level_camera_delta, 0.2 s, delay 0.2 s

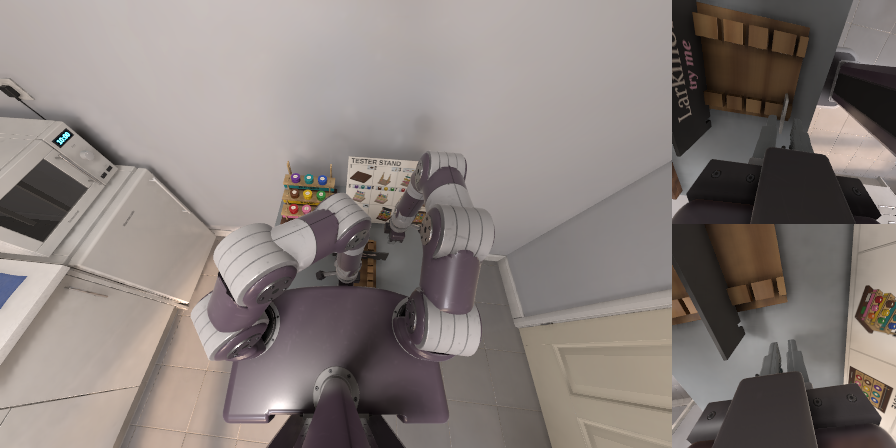R 233 853 416, 0 100 1, 10 -1 99, 13. L 35 851 228, 0 100 0, -10 0 -100, 22. Base. Head 0 60. Camera 924, 0 87 50, 100 0 0

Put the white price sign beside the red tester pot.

R500500500500500500500 L501502500500500500500 B500500500
